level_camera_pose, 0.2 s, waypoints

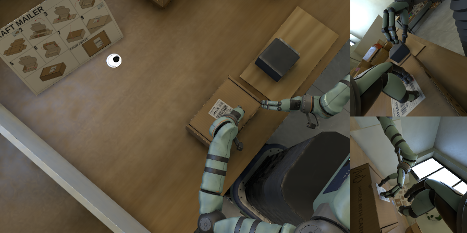R 329 1272 320, -69 68 25, -72 -67 -16, 21, tips 13 22 105, 18 56 105, 3 56 105. L 221 1333 281, -3 100 2, -59 0 -81, 27, tips 12 -19 104, 17 -59 106, 4 -59 105. Base. Camera 1422, 0 98 21, 100 0 0
R582818330431568525428433484021t500500500i500500500m500500500 L555833320497600502441500419027t500500500i500500500m500500500 B500500500

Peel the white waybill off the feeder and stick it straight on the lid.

R582818330431568525428432484021 L555829320497600502441500419028t501500501 B500499500
